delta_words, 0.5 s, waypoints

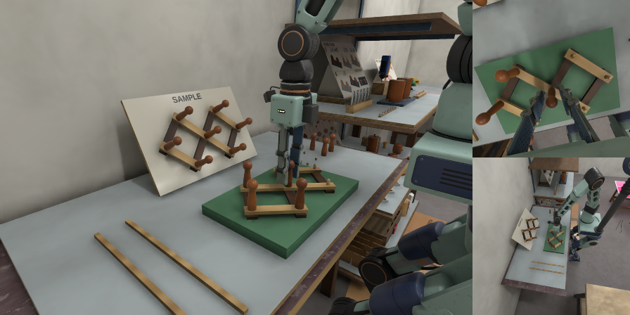R 124 263 591, 0 100 1, 66 -1 75, 38. Base. Camera 1073, 0 36 93, 100 0 0

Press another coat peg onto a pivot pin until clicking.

R left 1 up 50 near 1 B500500500
